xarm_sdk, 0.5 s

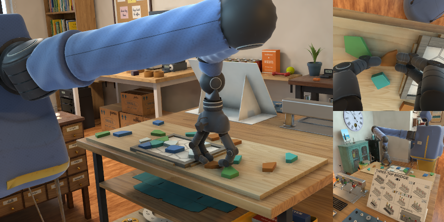R 555 -367 867, 0 2 -100, -19 98 2, 34, tips 0 -29 159, 15 27 160, -15 27 160. Camera -273 -1321 1341, 55 80 -23, 81 -58 -6
arm.set_servo_cartesian([555.3, -367.1, 866.6, 179.1, 0.0, -169.3])
arm.set_gripper_position(188)
arm.move_thumb(0.0, -29.0, 158.6)
arm.move_index(15.2, 27.1, 160.3)
arm.move_middle(-15.2, 27.1, 160.3)

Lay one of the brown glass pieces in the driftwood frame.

arm.set_servo_cartesian([555.3, -367.5, 868.5, 178.9, 0.0, -169.3])
arm.set_gripper_position(102)
arm.move_thumb(0.0, -24.8, 156.4)
arm.move_index(15.2, 23.3, 158.8)
arm.move_middle(-15.2, 23.3, 158.9)
